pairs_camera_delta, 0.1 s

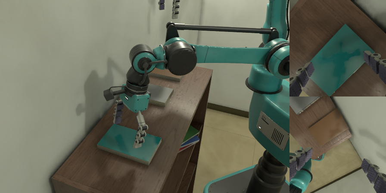R 100 -357 1182, 0 82 58, -38 -53 76, 116. L -58 119 858, -20 86 46, -53 -49 69, 116. Camera 639, 0 -82 -58

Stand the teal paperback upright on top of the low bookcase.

R: position x=+0 y=+0 z=+0 | L: position x=+1 y=+1 z=-2 rotation rx=-0.1 ry=+0.1 rz=-0.1
